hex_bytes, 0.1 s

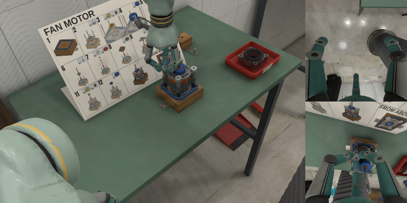R -5 549 670, 0 100 0, 94 0 33, 15, tips 0 -16 146, 14 7 146, -14 8 146. L -127 445 124, 0 100 0, 35 0 94, 142, tips 0 82 147, 71 -41 147, -71 -41 147. Base. Camera 676, -5 72 69, 100 7 0

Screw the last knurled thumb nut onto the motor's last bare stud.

7FB7F77FA804801AD2FFE800800800800800800800800800800800800800800800000800800800800800800800800800800800800
